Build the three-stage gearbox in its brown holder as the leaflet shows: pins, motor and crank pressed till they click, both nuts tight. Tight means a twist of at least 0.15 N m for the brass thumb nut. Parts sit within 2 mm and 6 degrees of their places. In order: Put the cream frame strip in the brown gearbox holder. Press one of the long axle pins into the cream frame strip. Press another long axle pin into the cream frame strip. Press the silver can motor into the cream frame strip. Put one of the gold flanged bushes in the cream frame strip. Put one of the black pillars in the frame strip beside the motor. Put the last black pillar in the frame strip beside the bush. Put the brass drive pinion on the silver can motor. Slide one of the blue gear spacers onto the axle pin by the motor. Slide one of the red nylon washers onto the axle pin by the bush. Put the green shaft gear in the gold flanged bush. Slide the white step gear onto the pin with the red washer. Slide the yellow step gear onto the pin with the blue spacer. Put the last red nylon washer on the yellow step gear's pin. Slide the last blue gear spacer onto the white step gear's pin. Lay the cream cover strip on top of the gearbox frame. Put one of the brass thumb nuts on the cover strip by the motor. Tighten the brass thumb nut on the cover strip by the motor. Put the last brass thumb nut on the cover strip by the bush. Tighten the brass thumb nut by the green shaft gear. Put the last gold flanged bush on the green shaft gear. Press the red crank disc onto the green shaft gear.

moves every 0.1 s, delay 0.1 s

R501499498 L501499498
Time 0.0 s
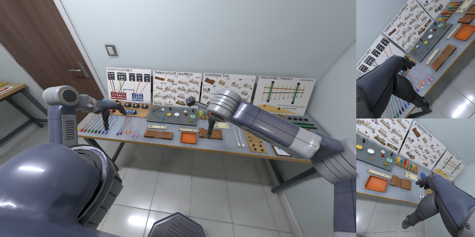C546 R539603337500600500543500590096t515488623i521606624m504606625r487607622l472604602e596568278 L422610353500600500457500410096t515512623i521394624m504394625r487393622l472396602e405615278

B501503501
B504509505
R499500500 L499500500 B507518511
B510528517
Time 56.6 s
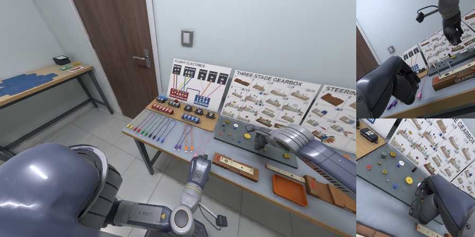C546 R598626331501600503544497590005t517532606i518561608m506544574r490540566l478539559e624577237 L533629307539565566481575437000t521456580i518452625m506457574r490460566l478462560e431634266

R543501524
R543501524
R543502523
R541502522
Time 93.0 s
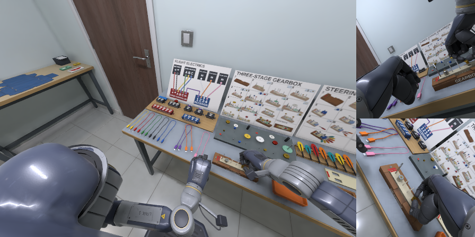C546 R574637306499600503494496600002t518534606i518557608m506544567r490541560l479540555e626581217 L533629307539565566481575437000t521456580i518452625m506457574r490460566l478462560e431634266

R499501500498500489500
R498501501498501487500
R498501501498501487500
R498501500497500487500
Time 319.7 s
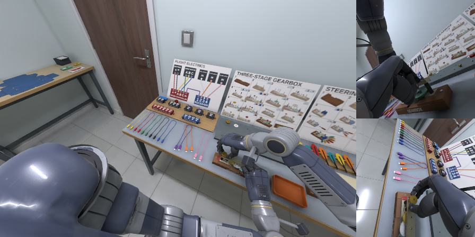C546 R553626317500600499452501588017t514530624i524562625m506562625r490543556l478541551e615599241 L577629303510554584495584447000t521456580i517452624m506457574r490460566l478462560e492631257

R500500500500551499500
R499500500500548499500e484501533
R499499501500542499500
R500499500500534499500e482498531
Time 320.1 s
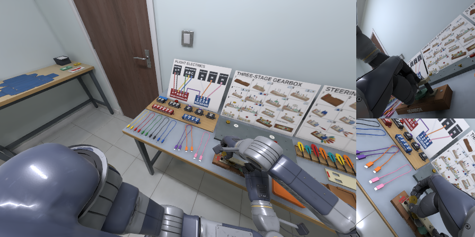C546 R553626317499600500521500598018t514529624i524562625m506562625r490543556l478541551e609601252 L577629303510554584495584447000t521456580i517452624m506457574r490460566l478462560e492631257

R500499500499525499500
R500499500499515499500t504511497
hold
R499499500500502499500
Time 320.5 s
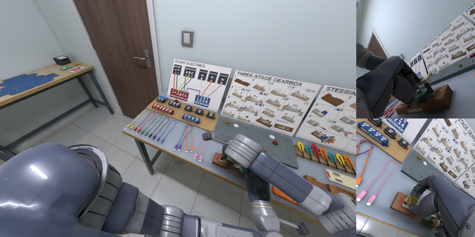C546 R553626317499600500551500586018t514529624i523562625m506562625r490543556l478541551e605601258 L577629303510554584495584447000t521456580i517452624m506457574r490460566l478462560e492631257

hold
hold
R499499501499499500500
R499500500499492500500t501505499i500498499m500498499
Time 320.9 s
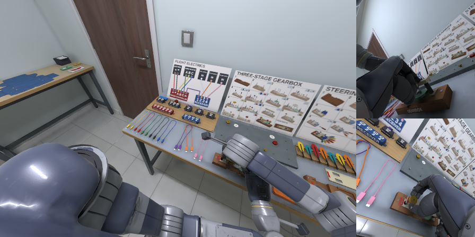C546 R553626317500600500551500586018t515529624i523562625m506562625r490543556l478541551e604600258 L577629303510554584495584447000t521456580i517452624m506457574r490460566l478462560e492631257

R500500500500484500500t500499500i500501500m500501500
R499500500500474500500t500499500i500502500m500502500e518496478
R499500500500466500500t499498500i500503500m500504500
R499500500500458500500t499497500i500504500m500504500
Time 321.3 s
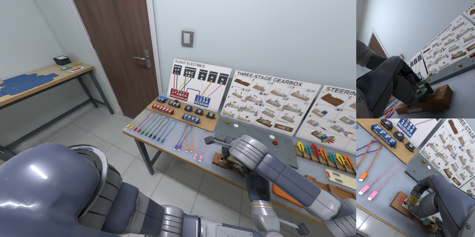C546 R553626317500600499524500597021t515527624i524563625m506563625r490543556l478541551e611599250 L577629303510554584495584447000t521456580i517452624m506457574r490460566l478462560e492631257

R499500500500452500500t499496500i500504500m500504500e520491468
R499500500500451501500t500498500i500504500m500504500r500499501l500499501
R499500500500452501500r500497503l501498503e513483487
R499499500500453501500r500498506l501498505
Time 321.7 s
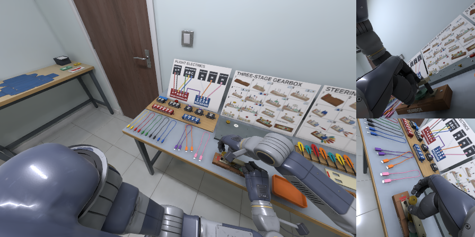C546 R553626317501600499456501590029t514524624i524568625m506568625r490542556l478541551e618594241 L577629303510554584495584447000t521456580i517452624m506457574r490460566l478462560e492631257

R500499500500453501500r500499504
R499500500500452501500r500500503
R498500500500450500500r500500502l500500502
R498500500500448500500r500500502e486490536
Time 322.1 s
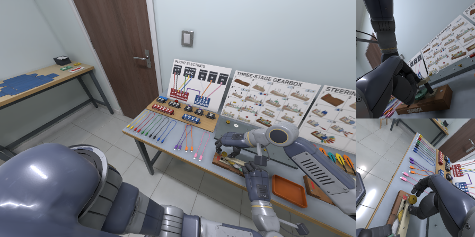C546 R553626317501600500408501539030t515524624i524569625m506569625r490540562l479539556e616591248 L577629303510554584495584447000t521456580i517452624m506457574r490460566l478462560e492631257

R498499500500448500500r500500502l500500502e484484539
R499499500500452501500r500500502e483480537
R499499499500459500500r500500502l501500502
R499500499500467500500r500500502
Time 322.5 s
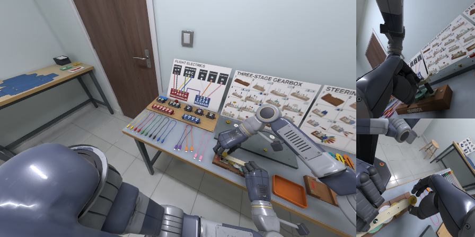C546 R553626317500600500405500467030t515524624i524569625m506569625r490540564l478539558e609584263 L577629303510554584495584447000t521456580i517452624m506457574r490460566l478462560e492631256

R499501500500476500500
R500500500500485499500r500500501l500500501
R500500500500494499500
hold
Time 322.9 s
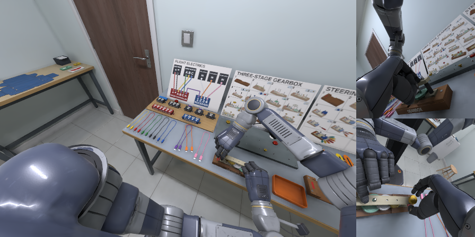C546 R553626317500600500420500439030t515524624i524569625m506569625r490540566l479539560e604583269 L577629303510554584495584447000t521456580i517452624m506457574r490460566l478462560e492631256

hold
Rt500501500
Rt500505500i500496500m500496500
hold
Rt500505500i500496500m500496500
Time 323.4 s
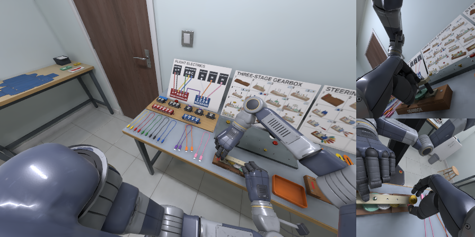C546 R553626317500600500420500440028t515525624i524568625m506568625r490540566l479539560e604583269 L577629303510554584495584447000t521456580i517452624m506457574r490460566l478462560e492631257

Rt500505500i500496500m500496500
Rt501500500i500496500m500496500
Rt500499500i500496500m500496500
Rt500504499i500499500m500499500
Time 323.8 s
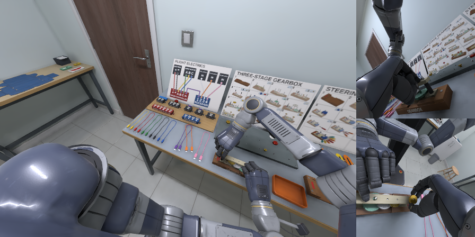C546 R553626317500600500420500440020t515528625i524563626m506563625r490540566l479539560e604583269 L577629303510554584495584447000t521456580i517452624m506457574r490460566l478462560e492631257

Rt501510498i499498499m500499499r500500499l500500499
Rt501514496i499497498m500497498r500500497l501500497
Rt501514496i499495498m500496498
Rt501512497m500495498r500500497
Ri499494499r500500497l501500497
hold
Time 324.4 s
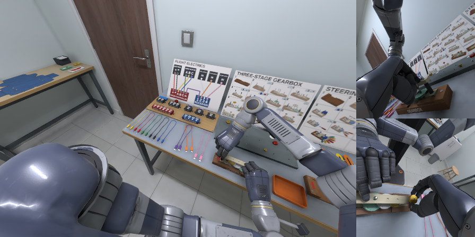C546 R553626317500600500420500440018t515531624i524564625m507563625r490540563l479539557e604583269 L577629303510554584495584447000t521456580i517452624m506457574r490460566l478462560e492631256

Rr500500497
Rr500501497l500500498
R499499499500505500500
R498499500500512500500e508501491
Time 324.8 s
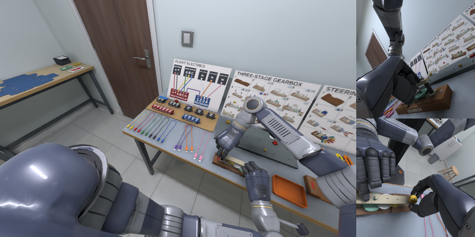C546 R553626317500600500420500440018t515530624i524563625m507563625r490540559l479539554e605583268 L577629303510554584495584447000t521456580i517452624m506457574r490460566l478462560e492631256

R498500500500521500500r500501498l500501498
R499499500500530500500
R499500500500539500500e520511469
R499500500500546500500r500501499l500501499
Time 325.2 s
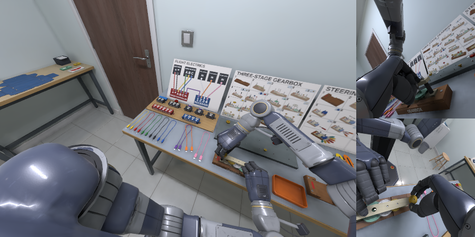C546 R553626317500600500404500474018t514530624i524563625m507563625r490541557l479540552e611586259 L577629303510554584495584447000t521456580i517452624m506457574r490460566l478462560e492631257

R499500500501550500500e520508461
R499500500501552500500
R499499500500550500500
R499499501500547501500
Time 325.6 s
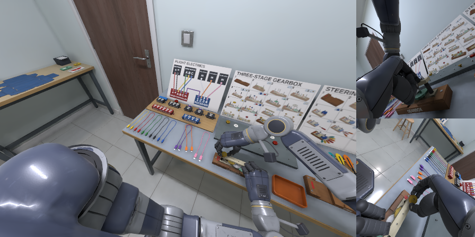C546 R553626317501600500411501546018t514530624i524563625m507563625r490542556l478541551e619589243 L577629303510554584495584447000t521456580i517452624m506457574r490460566l478462560e492631257

R499500501500545501500e503504487
R499500500500545500500
R499500501500545500500
R499500501500547500500
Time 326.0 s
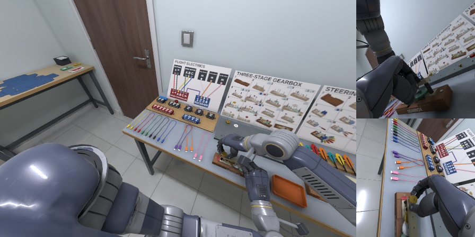C546 R553627317500600500460500592018t514530624i524563625m507562625r490542556l478541551e619591241 L577629303510554584495584447000t521456580i517452624m506457574r490460566l478462560e492631257

R499499501500548499500
R499499501500545499500e481505536
R500499501500540499500
R500499501500531499500t504513497r499501499l500501500
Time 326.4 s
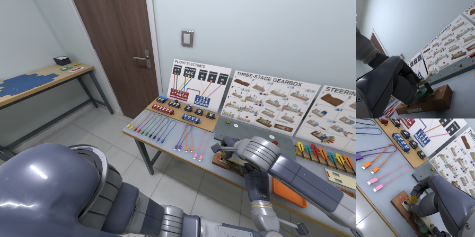C546 R553626317499600500525500597018t513530625i523562625m507562625r490542556l478541551e612593254 L577629303510554584495584447000t521456580i517452624m506457574r490460566l478462560e492631257

R499499501499523499500
R500499501499513499500
hold
hold
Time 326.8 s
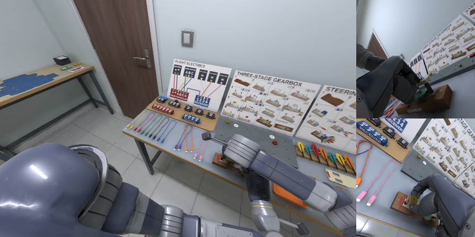C546 R553626317500600500551500586018t514530625i523562625m507562625r490543556l478542551e607595259 L577629303510554584495584447000t521456580i517452624m506457574r490460566l478462560e492631257

R500500500500493499500t503510497i500497499m499497499
R500500500500484500500t501504499i500499499m500499499e513494486
R500500501499474500500t500499500i500501500m500501500
R500500501499466499500t499498500i500502500m501502500
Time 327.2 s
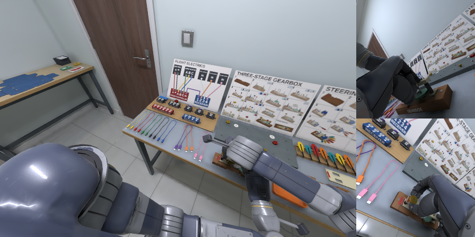C546 R553626317499600500537500593019t515529625i524563625m506563625r490543556l478542551e612593254 L577629303510554584495584447000t521456580i517452624m506457574r490460566l478462560e492631257

R499500500499458499500t499497500i500503500m500504500
R499500500499452500500t499497500i500504500m500505500e520489467
R500500500500451501500t500496499i500504500m500505500r500499502l500500502e520473475
R500500500500453501500i500503500r500498506l500499504e518455488
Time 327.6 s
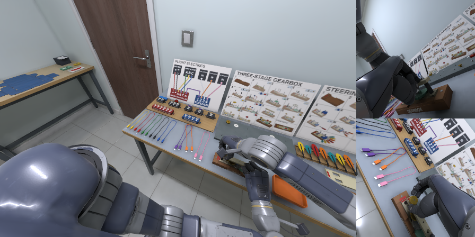C546 R553626317501600499473501596026t514525625i524566625m506567625r490543556l478542551e620587242 L577629303510554584495584447000t521456580i517452624m506457574r490460566l478462560e492631257

R500500500500456501500t501499499i500502500r500499504l501497504e511458498
R500499501500458501500t501500500r501497504l501498505
R500499501500458501500r501498504l500500503
R499499500500454500500l500501503
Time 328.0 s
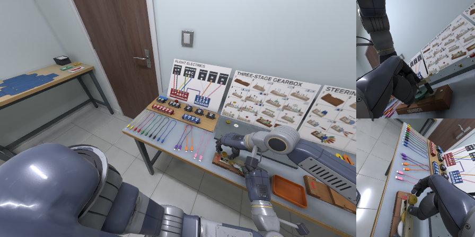C546 R553626317501600500420501560031t514524624i524569625m507569625r490540561l478539556e622579244 L577629303510554584495584447000t521456580i517452624m506457574r490460566l478462560e492631257

R498500500500450500500r500500502l500500502e484506532
R498500500500448500500t500501500r499501502l501499502
R499499500500450500500
R499499499499456500500e477493536
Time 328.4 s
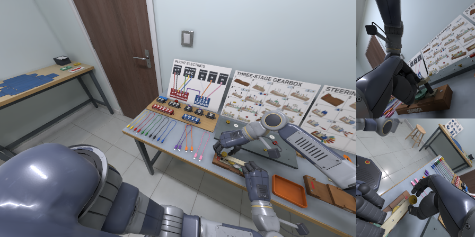C546 R553626317500600501400500490030t515524624i524569625m507569625r490540565l479539559e613580258 L577629303510554584495584447000t521456580i517452624m506457574r490460566l478462560e492631257

R499499500500463500500r500500501
R499500500500472500500
R499500499500481499500
R500500499500491499500
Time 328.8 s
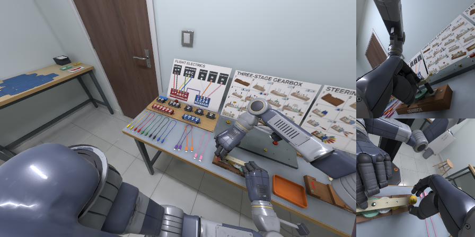C546 R553626317499600500417499444030t515524624i524569625m507569625r490540566l479539560e606578268 L577629303510554584495584447000t521456580i517452624m506457574r490460566l478462560e492631256

R500500500
hold
hold
hold
R499500500e498507500
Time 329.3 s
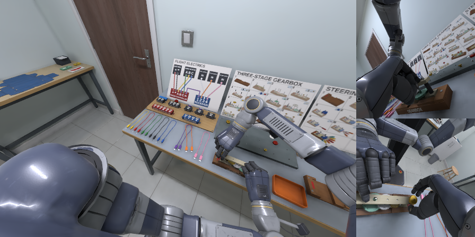C546 R553626317500600500420500440030t515524624i524569625m507569625r490540566l479539560e606578269 L577629303510554584495584447000t521456580i517452624m506457574r490460566l478462560e492631257

Re495515501
Re493521500
hold
hold
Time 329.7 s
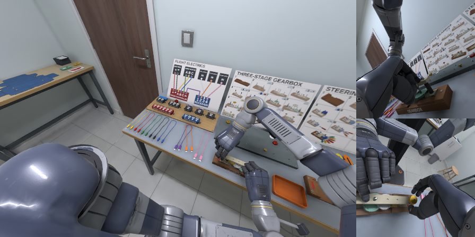C546 R553626317500600500420500440030t515524624i524569625m507569625r490540566l479539560e604584268 L577629303510554584495584447000t521456580i517452624m506457574r490460566l478462560e492631257

hold
Rt500504500i500496500m500496500
hold
Rt500504500i500496500m500496500
Rt500504500i500496500m500496500
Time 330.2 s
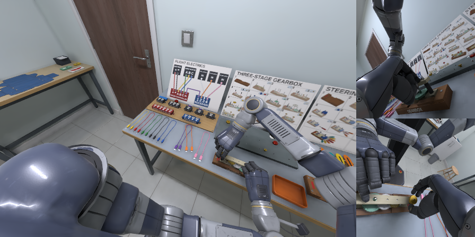C546 R553626317500600500420500440023t515528624i524566625m507566625r490540566l479539560e604584268 L577629303510554584495584447000t521456580i517452624m506457574r490460566l478462560e492631257

Rt500504500i500496500m500496500
Rt500499500i500496500m500496500
Rt500501500i500499500m499500500
Rt501505498i499498499m499499499r500500499
Rt501511498i499497499m500498499r500500497l500500498
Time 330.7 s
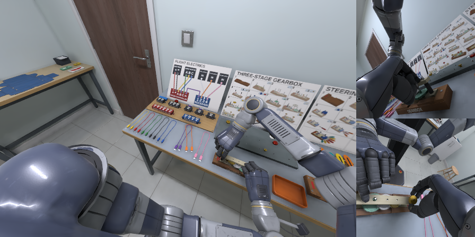C546 R553626317500600500420500440020t515528624i524563625m506563625r490540566l479539560e604584268 L577629303510554584495584447000t521456580i517452624m506457574r490460566l478462560e492631257

Rt501511497m500496498l501500497
Rt501508498m500497499r500500497
Rr500500497l501501497
Ri500496499r500500497
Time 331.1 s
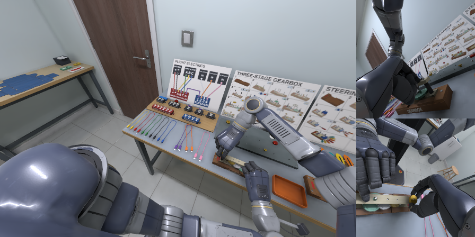C546 R553626317500600500420500440018t515530624i524563625m506563625r490540562l479539556e604584268 L577629303510554584495584447000t521456580i517452624m506457574r490460566l478462560e492631257

Rr500500497l500500498
Rr500501497l500500498
R499500500500501500500t500508498l500500498
R499499500500508500500i499496499m500497499r500501498l500501498
R499499500500517500500t500509498r500501498l500501498
